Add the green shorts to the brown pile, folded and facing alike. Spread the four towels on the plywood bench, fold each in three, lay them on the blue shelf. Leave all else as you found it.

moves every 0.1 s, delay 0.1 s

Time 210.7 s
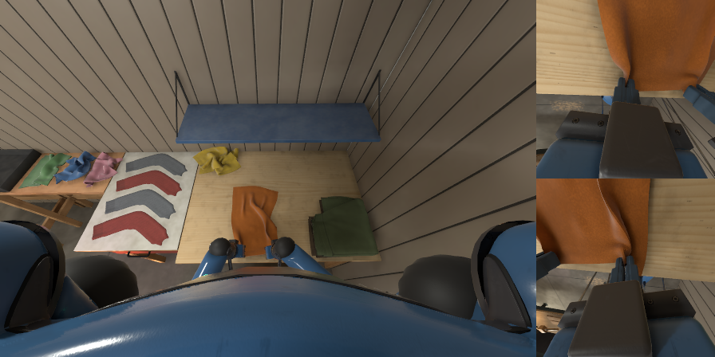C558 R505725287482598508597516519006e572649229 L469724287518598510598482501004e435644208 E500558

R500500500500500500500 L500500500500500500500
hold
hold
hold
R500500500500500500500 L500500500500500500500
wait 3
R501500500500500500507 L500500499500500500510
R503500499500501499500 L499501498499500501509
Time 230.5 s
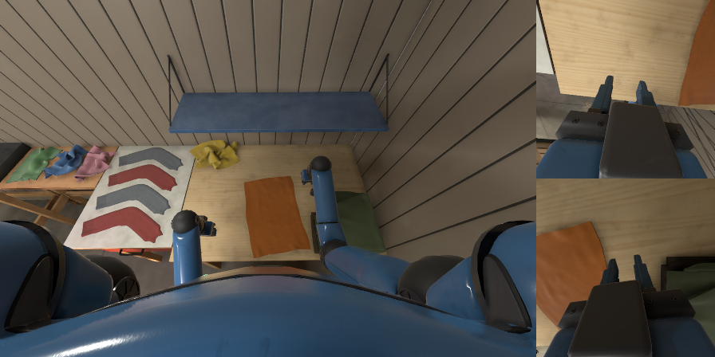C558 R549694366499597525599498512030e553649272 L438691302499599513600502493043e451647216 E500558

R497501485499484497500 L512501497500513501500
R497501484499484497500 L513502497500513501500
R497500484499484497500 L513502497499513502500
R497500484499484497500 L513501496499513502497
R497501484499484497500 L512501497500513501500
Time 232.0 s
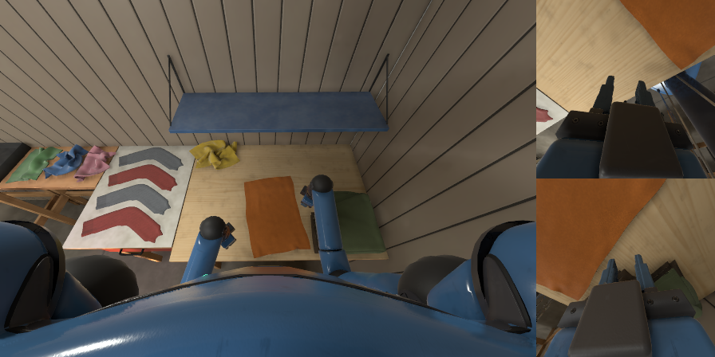C558 R545695339495599517548488587033e554652251 L460694297500599512566509426037e437646214 E500558

R497501482499484497500 L513502496499513502500
R497501482499484497500 L514502496499513501500
R497501482499484497500 L514502496500513501500
R497502480499484497500 L514503496500513501500
R498502479499484497500 L515503496499513501497
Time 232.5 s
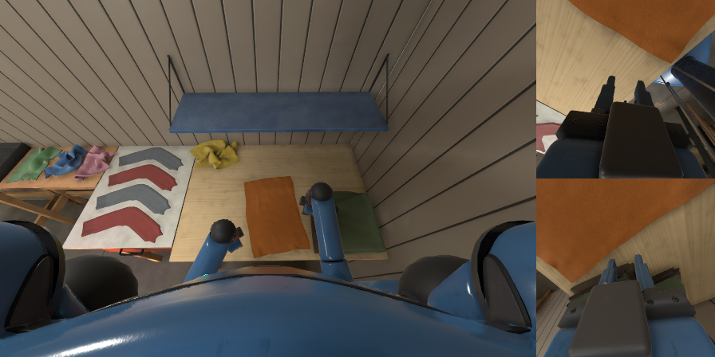C558 R543696329496599513518487598033e555652243 L467695294499599511545510411037e432647217 E500558

R498503477499484497500 L516504495499513502500
R498504476499485497500 L517505494499513502500
R498506472498486497500 L519506493499513501500
R498507468498487498500 L520508492499511500500
R499509466499490499500 L521510490499508500500
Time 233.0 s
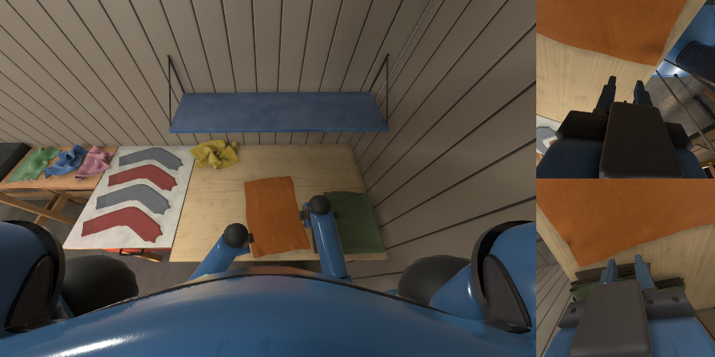C558 R542699314498599510489490599033e557651230 L477699291499600509523510403034e429648223 E500558

R500511464499493499500 L521511489499506500500
R500512463498496499500 L520512488499503500500
R500513465 L518512489
R500511472499500500500 L515510491499500499500
R500507480 L511507494498500499500
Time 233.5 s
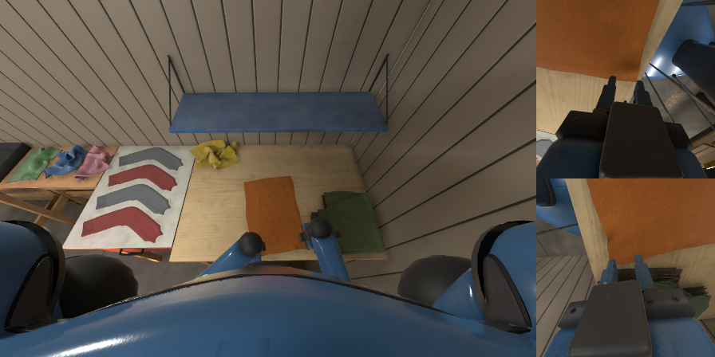C558 R542705295499600508482492598033e563646213 L487705285499600508517508402034e427649229 E500558

R500504490 L506504497
R500501497
L500500500500500500500
hold
R500500500
R501503500 L500502500
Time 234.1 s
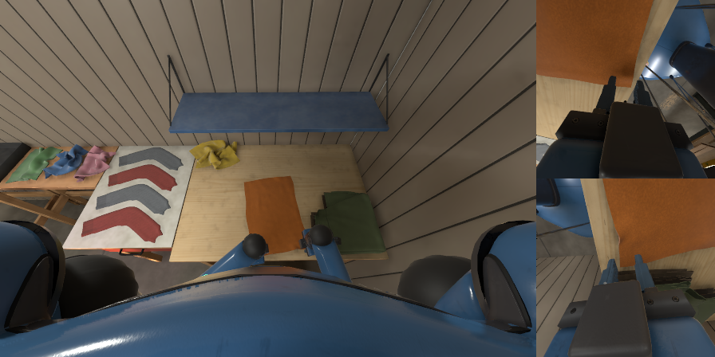C558 R542706293499600508482492598033e564645211 L489706284499600507517507402034e427649230 E500558

R501506500 L500506500
R502509499499500500500 L500509500
R502511499 L500511501
R501509500 L500509501
R501506500 L500507500
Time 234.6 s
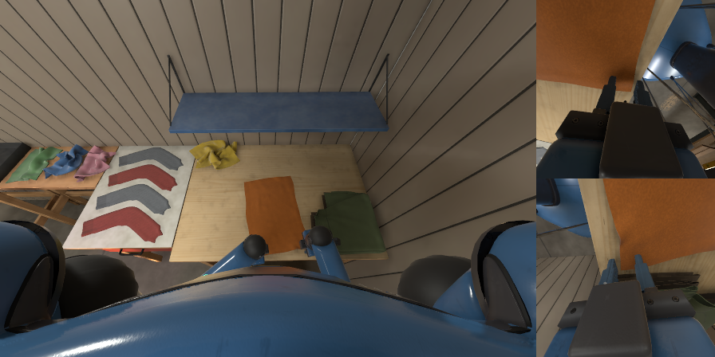C558 R543711292499600507482493598033e563645211 L489711285499600507517507402034e428649230 E500558

R501503499
R500501499500501500500
hold
R500500500
hold
R500501500 L500501500
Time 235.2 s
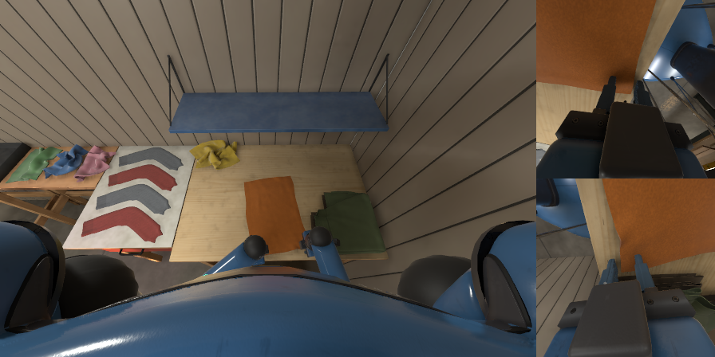C558 R543712292499600507483493598033e563645211 L489712285499600507517507402034e428649230 E500558

R500502500 L500502500
R500502500 L500503500
R500502500 L500503500
R500502500 L500502500
R500502501500500500495 L500502501500500500494
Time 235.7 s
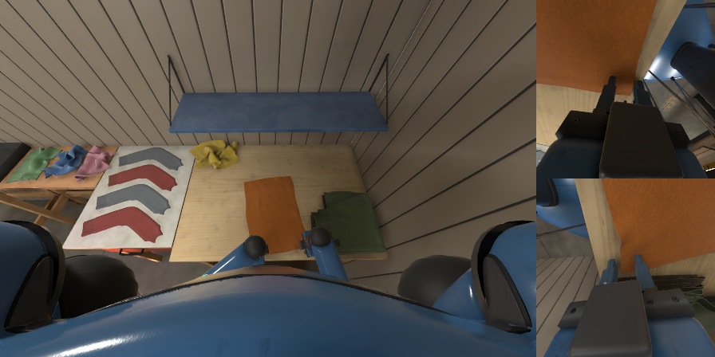C558 R543713292499600507483493598033e563645211 L489713285499600507517507402034e428649230 E500558

R500503502 L499503502
R500502502499500500490 L499502502499500500490
R500502502 L499502503
R500503502499500500493 L499502503500500500492
R499503503 L499502503
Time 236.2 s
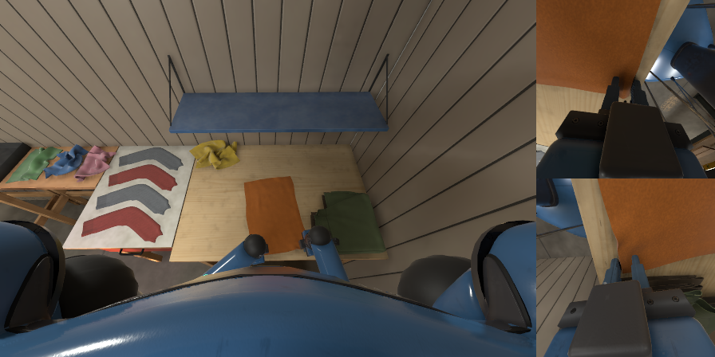C558 R543713294499600507483493598017e563646213 L489713286499600507517507402016e429649230 E500558

R499503503500500500494 L499503502499500500495
R500503503 L499502503
R500503502499500500496 L499502503499500501497
R500503503 L499503504
R500503503 L499503503500500500495
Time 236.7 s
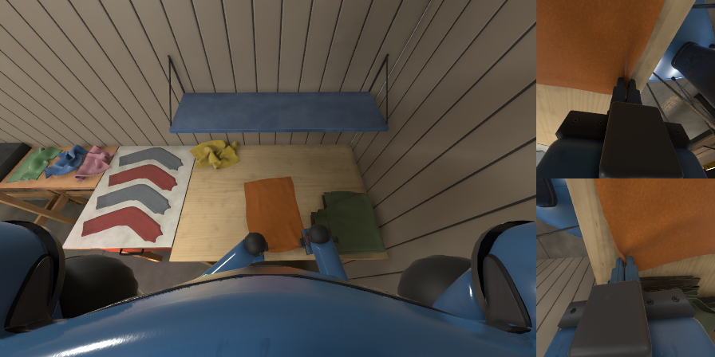C558 R543713295499600507483493598006e562646214 L489713288499600507517507402005e430650231 E500558

R500503504 L499502503
R499502503 L499503503
hold
R500503502
hold
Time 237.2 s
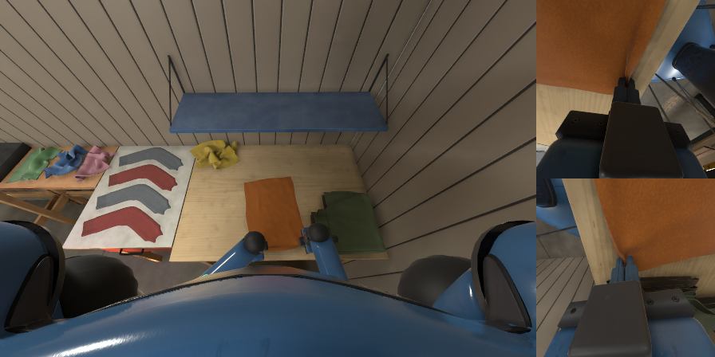C558 R543713296499600506483493598006e562646215 L488713288499600507518507402005e430650231 E500558

hold
hold
R500497503501500500500 L500498502
R499492504 L500492503501500501500
R499485506501499500495 L499485503
R499479507502499500500 L499479503502500500500
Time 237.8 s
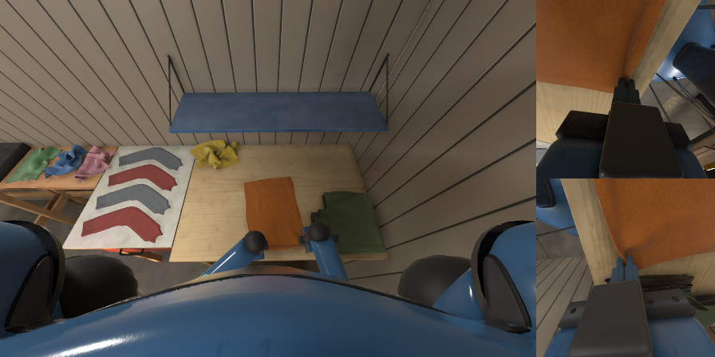C558 R542708297498600508482492598005e562646215 L488708289498600508518508402005e430650230 E500558

R498478508503500500500 L499478505502500500500
R498479510 L499479507502500501500
R498480513502500501500 L498480511502500501500
R497481515502500501500 L498481515502500500500
R497483517502500500500 L498483517502500500500
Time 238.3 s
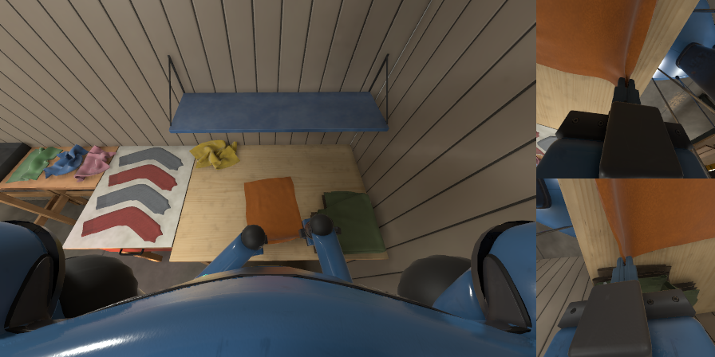C558 R541697304498599513482487598003e561648219 L487697295498599512518512402005e432650231 E500558

R497485518 L497485518
R497487519501500500500 L496487519501500501500
R497489520 L496489521
R496491522 L496491522
R496493523 L497493522
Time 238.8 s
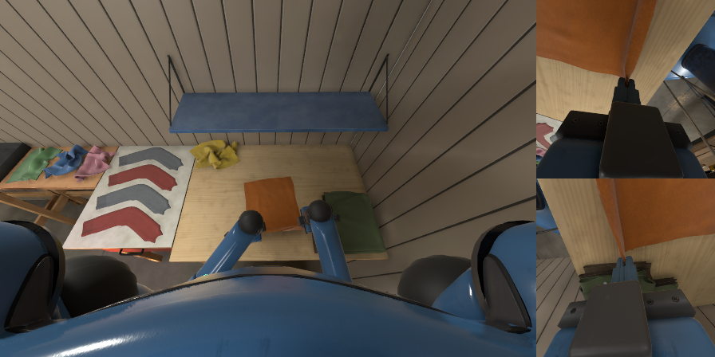C558 R539690316498599514482486597003e558651230 L485691306498599513518513402005e439652236 E500558

R496494522499500500500 L496495522500500500500
R496496522498500500500 L496496522499500500500
R496498522497500500500 L496497522497500500500
R496500522497500499500 L496500522496500499500
R496502522495500499500 L497502522495500499500
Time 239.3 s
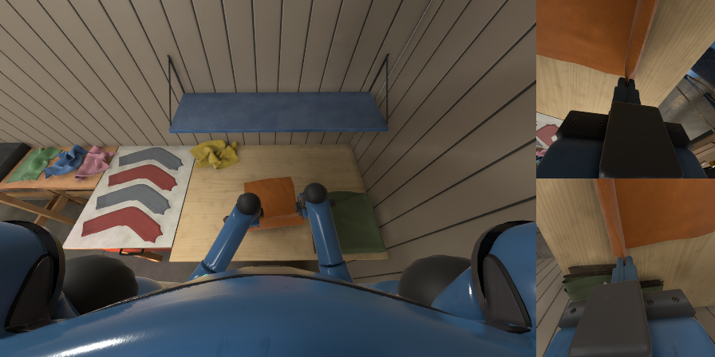C558 R537689328499600508482491598003e554652246 L483690318499600508518508402005e446652245 E500558

R496504521494500499500 L497504521494500499500
R497506520493500499500 L496506520493500499500
R497508519492500499500 L497508519492500499500
R497510519491500498500 L497510518491500499500
R497511518490500498500 L497511517490500498500
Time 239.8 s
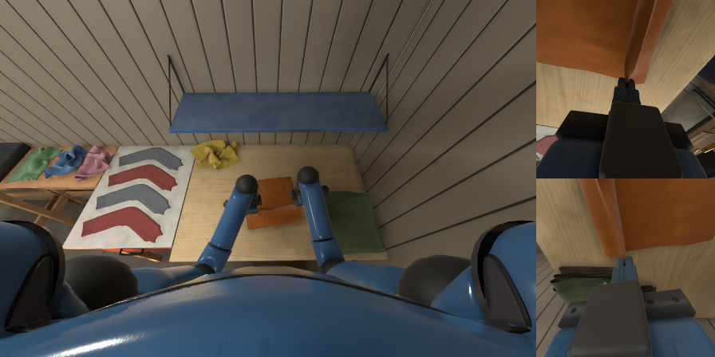C558 R535693338501600495482505598003e550650264 L481693328500600494518494402005e452651259 E500558

R497512515488500498500 L497513516488500498500
R498514514487500498500 L498514515487500498500
R498516512486500498500 L498515512486500497500
R498517510485500497500 L498517510485500497500
R499517509485500497500 L499518508485500497500
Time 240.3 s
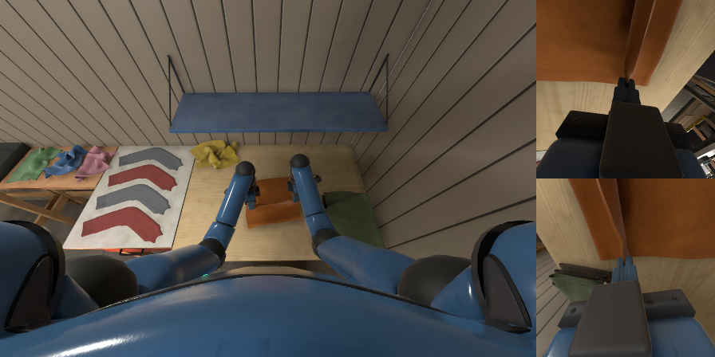C558 R533703346506594466483534592003e546643285 L480703336506594466516466408005e455646277 E500558

R499517507486500497500 L499517507485500498500
R499514505488500498500 L499513505488500498500
R499509502491500499500 L499509503491500498500
R500504500496500499500
L500500499499500500500
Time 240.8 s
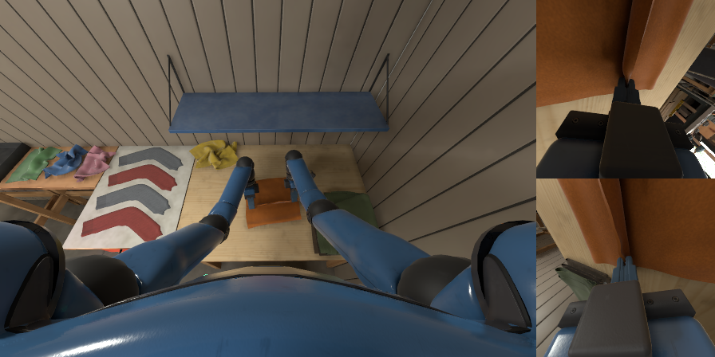C558 R533708347509587451485550585002e543632301 L480708338509587451515450415005e457639291 E500558

R500499499500500500500
hold
R500500500
R500501500500500500510 L499500500499500500510
R500500500500500500507 L499500500499500500506
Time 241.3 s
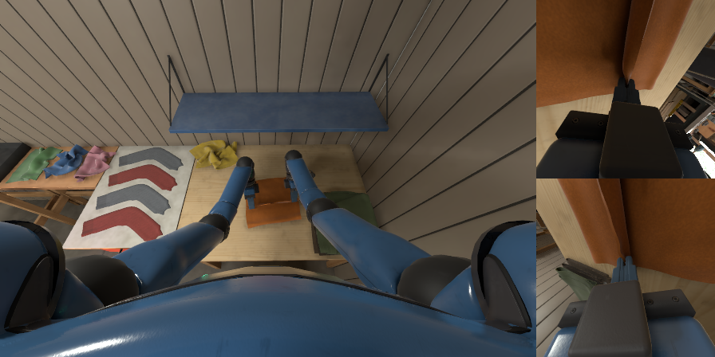C558 R533708348509587451485549586002e543632302 L480708338508587451515450415005e457639291 E500558

R500499500499500500517 L500500500500500500516
R500500499 L500499500500500500500
R500500499500500500517 L500499500499500500519
hold
L500500500
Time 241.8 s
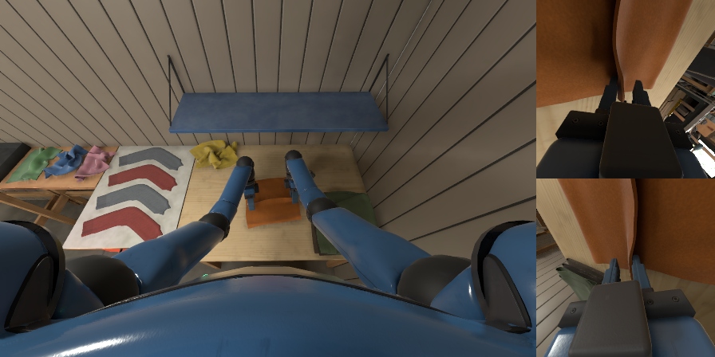C558 R533708347509587451485550585029e543632302 L480708338508586450515449415030e457639292 E500558

hold
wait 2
R500500501503500500500 L500501500504500500500
R500501502506500501500 L500502501507500501500
R500503501510500502500 L499502501510500502500
R499503502514500502500 L500502502514500502500
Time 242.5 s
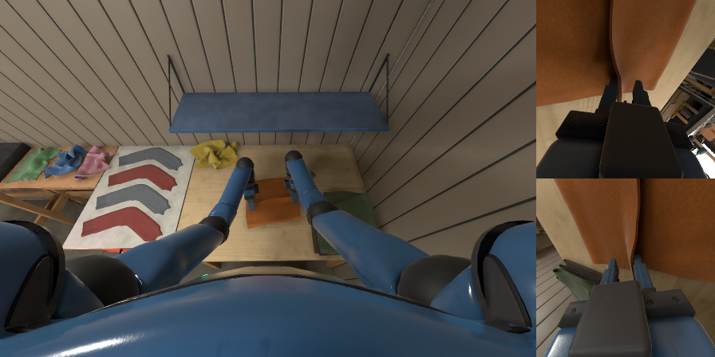C558 R533709348508590456484544588029e544636296 L479709339508590456516456412030e457642286 E500558

R499503503515500502500 L500503502515500502500
R499502504514500502500 L500503504515500503500
R499502506514500503500 L499503506515500503500
R499503509514500503500 L498502508514500502500
R498502512513500502500 L497502513513500502500
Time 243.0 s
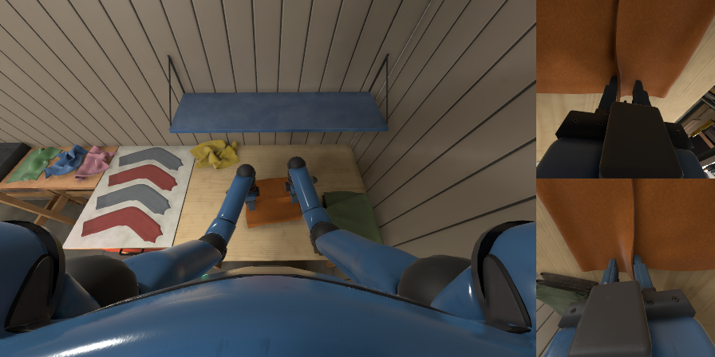C558 R532710351503598483483518597029e547644282 L479710341503599483517483403030e455647274 E500558

R497501516511500502500 L497501517511500502500
R497501517507500501500 L497501517507500501500
R497500517504500501500 L498500517504500500500
R497499517503500501500 L497499517503500501500
R498498516502500500503 L497497516502500501503
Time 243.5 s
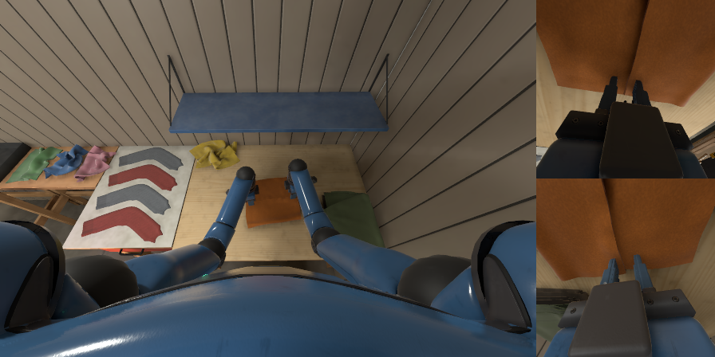C558 R531711360500600498482502598029e547644284 L478711350501600498517498402030e455647275 E500558

R497494515502500500500 L498494515502500500500
R497493513 L498493513
R498491513 L498492513
R498491513 L497491512
R498492510 L498492510
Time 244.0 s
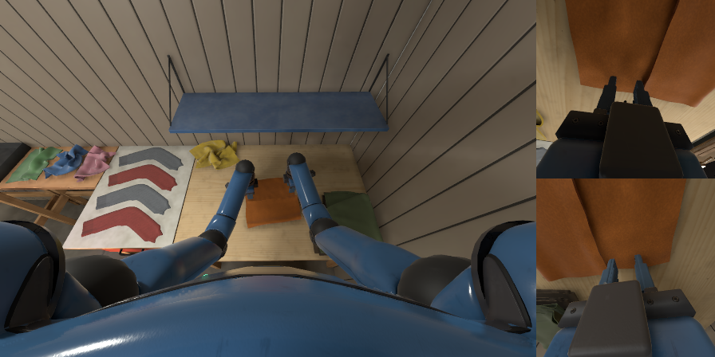C558 R530707368500600500482500598032e545640291 L476708358500600500517500401033e456644281 E500558

R499494507 L499494507
L499497503
R500499500 L500499501
hold
hold
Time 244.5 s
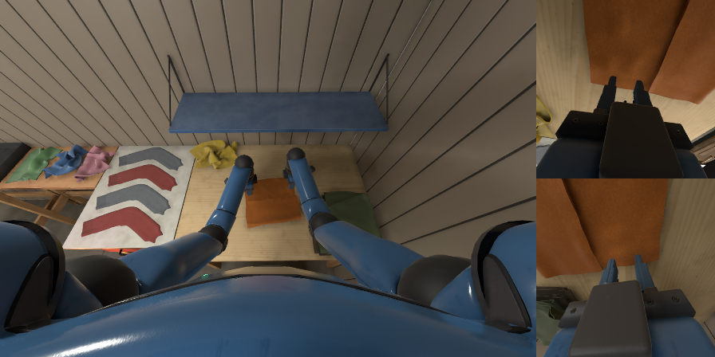C558 R529705370500600500482500598032e545639292 L476706361500600500517500402033e456644283 E500558

hold
R500499500 L500499500
Re500507499 Le500507499
Re500514499 Le500514499
Re500517499 Le500517500
Re500516500 Le500516500
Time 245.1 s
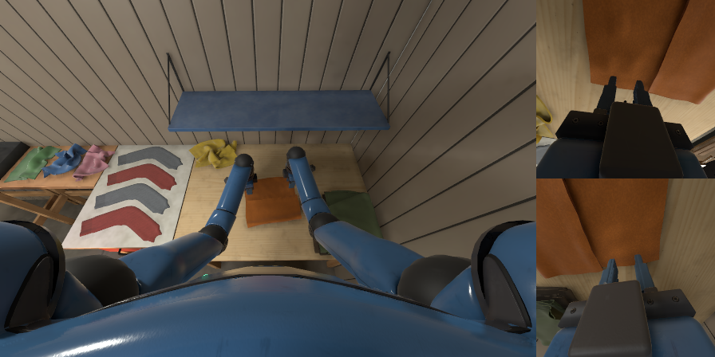C558 R529702370500600500482500598032e545640292 L476702361500600500517500402033e456645283 E500558

R500500500e500516500 Le500515501
Re500514500 L500500500e500514501
R500500500 Le500510501
hold
hold
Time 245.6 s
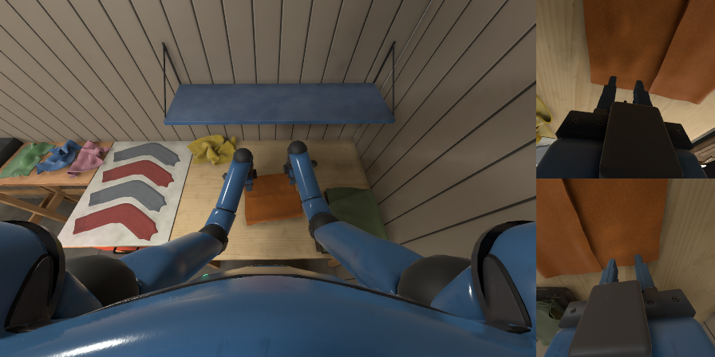C558 R529694370500600500482500598032e545639292 L476694361500600500517500402033e456643283 E500558

hold
hold
R499500504 L499501505
R498501509499500500500 L497501511499500500500
R497501515 L496501517498500500500
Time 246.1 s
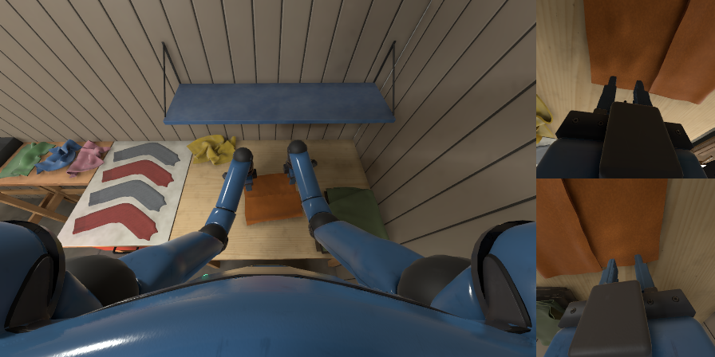C558 R529695372500600499482501598032e544638295 L475695362500600500517500402033e456642286 E500558

R497502520498501500500 L495501522498500500500
R496502522498501500500 L495501524498500499500
R496501520498500499500 L495501523498500499500
R497500516 L496501518499500500500
R498499511499500500500 L497500513499499500500
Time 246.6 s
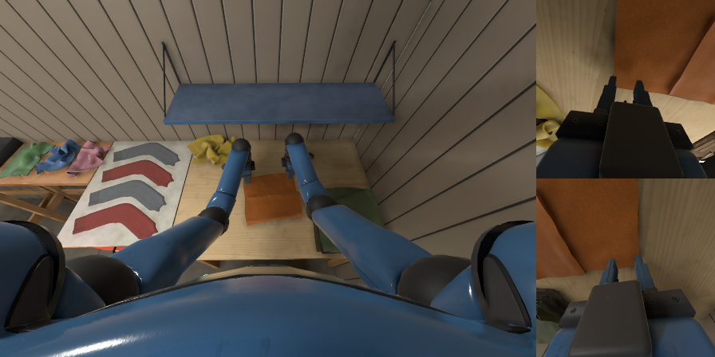C558 R527696382501600495483505598032e542627307 L473696374501600495517495402033e457634298 E500558

R499499505 L498499507
hold
hold
hold
R500500500
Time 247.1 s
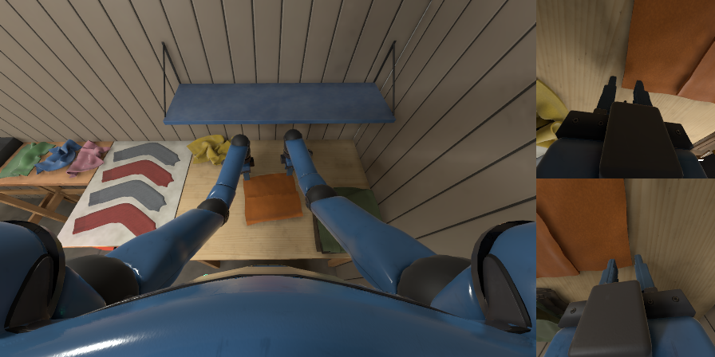C558 R526696384501600495483505598032e542625310 L472696377501600495518495402033e457633301 E500558

R500502500 L500502499
R501504499 L500504499
R501506498 L500506498500501500500
R501509497 L501509497
R501510497 L501510497
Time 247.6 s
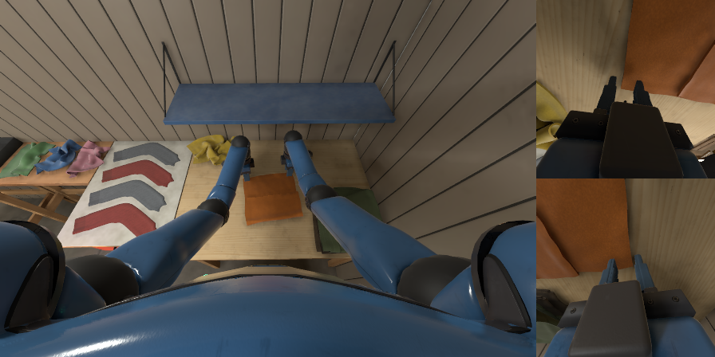C558 R527698384501600495483505598032e542625309 L472698376501600495517495402033e457633300 E500558

R501508498 L500507498
R501504499 L500504499500500501500
R500501500
L500500500
hold
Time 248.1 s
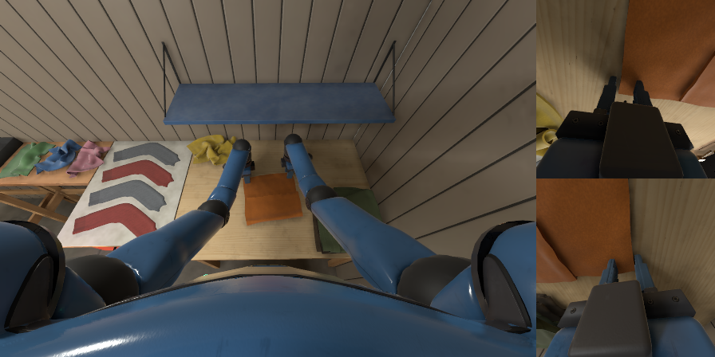C558 R527701383501600495483505598032e542625309 L472701375500600495517495402033e457633300 E500558

hold
R500500500
R500501500 L500501500
R500502499 L500502500
hold
R500501500 L500500499
R500501500 L500501499
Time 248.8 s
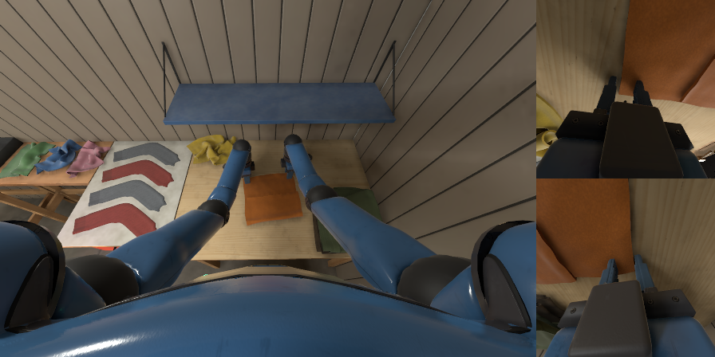C558 R527702383501600495483505598032e542625310 L472702375500600495517495402033e457633300 E500558

R500502499500499500496 L500502499500500500496
R501502498 L500502498
R501501497500500500490 L500502497500500500490
R501501496 L501501497
R500502497500500500490 L501501497500500500488
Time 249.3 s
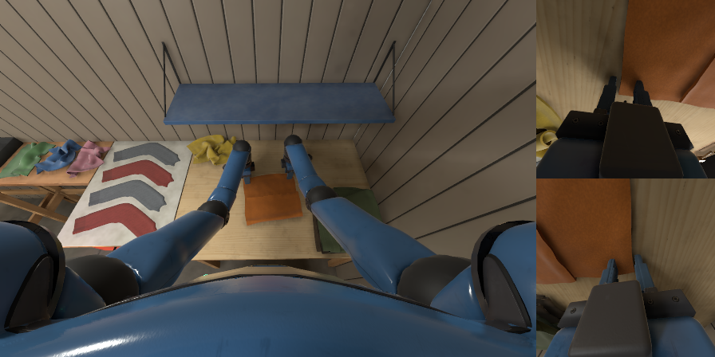C558 R527702382501600495482505598023e542626309 L472702374500600495517495402023e457634300 E500558

R500503498 L500502497
R500503498500500500494 L500503497500500500494
R501503497 L500503497
R501503497500500500496 L501504497500500500496
R501503496 L501504496
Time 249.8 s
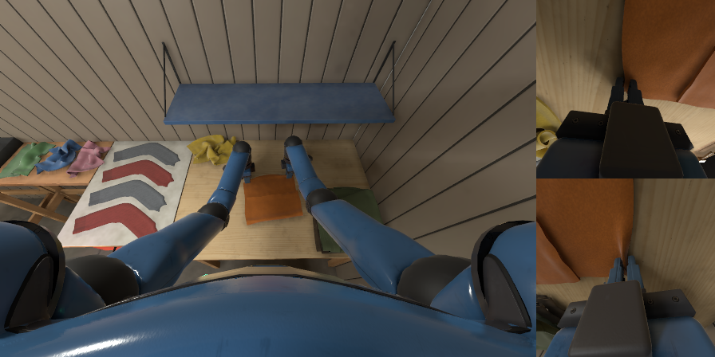C558 R528702381501600495482505598007e542628307 L472702373500600495517495402007e457635298 E500558

R501504496 L501503496499500500495
R501504496 L500503496499500500500
L500504497
hold
hold
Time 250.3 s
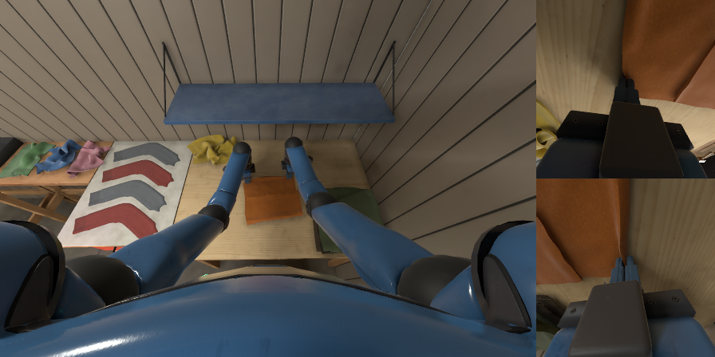C558 R528702380501600496482505598006e543629306 L473702372501600495517495402003e457636297 E500558

R501503498
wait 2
R500499498501500500500 L500499497501500500500
R500493497502500500500 L500493495502500500500
R500485496504500501500 L501486494504500501500
R500479496506501501500 L501479493506500501500
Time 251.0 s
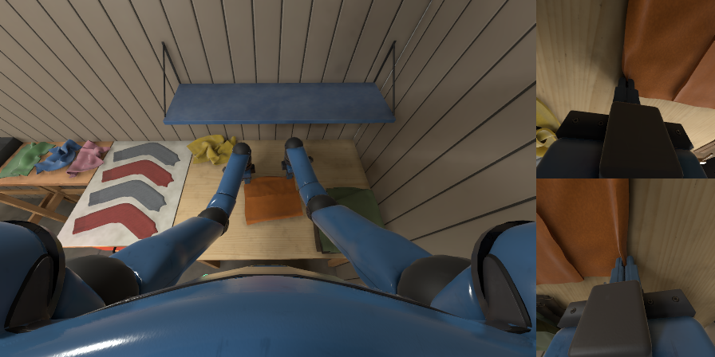C558 R528700379501600498482502598006e543633301 L473700370500600498517497402003e456638292 E500558

R501478494507501501500 L502478490506500501500
R501479492507500501500 L502479489507500501500
R502481490507500501500 L502481488508500502500
R502482488508500501500 L502483487508500502500
R503484485508500502500 L502485485508500501500
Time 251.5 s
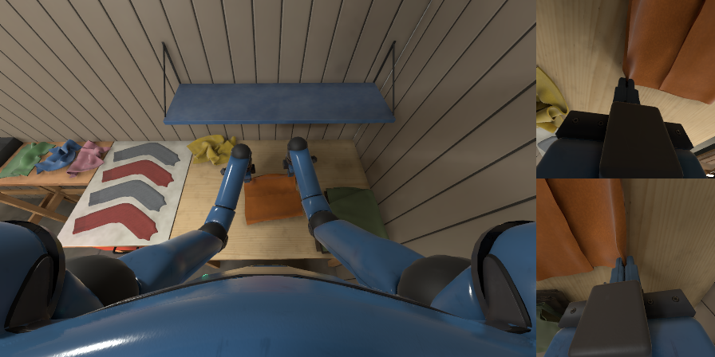C558 R528688375498599511483488598006e545641289 L474688365498599511517512402003e456645281 E500558

R503486484508500502500 L503486484508500501500
R503488482508500501500 L503487482508500502500
R503489481508500501500 L503489481508500502500
R504491480508500501500 L503492481508500501500
R504493480507500501500 L504493480508500501500
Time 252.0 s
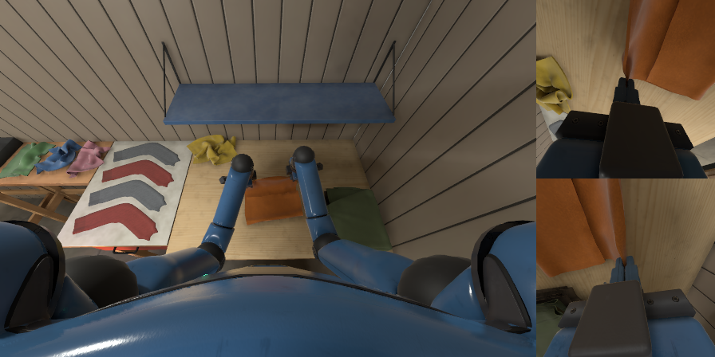C558 R530681365495596527484473595006e549648273 L475681355495596527517527405003e454650266 E500558

R503495480507500501500 L504495479507500502500
R503496479508500502500 L503496479507500502500
R504499479508500502500 L503498480508500501500
R504501479507500501500 L504501479508500501500
R503503479507500501500 L504503479508500501500
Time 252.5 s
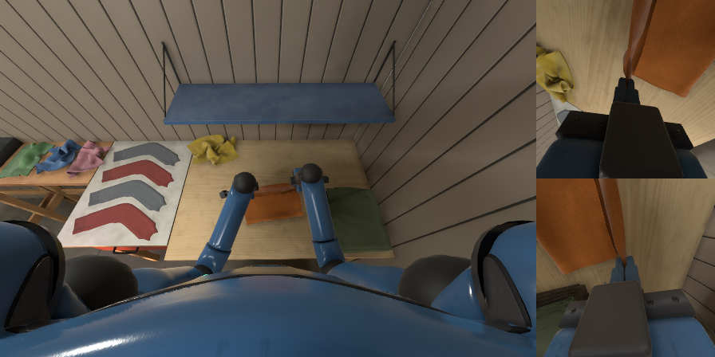C558 R532679354493591541485459590006e553652254 L477679344493591540516541410003e449652250 E500558

R503505479507500501500 L503505480507500501500
R504507480507500501500 L503508480507500501500
R503509481508500501500 L504510481507500501500
R503512482508500501500 L503511483508500501500
R503514484507500502500 L502513484507500501500
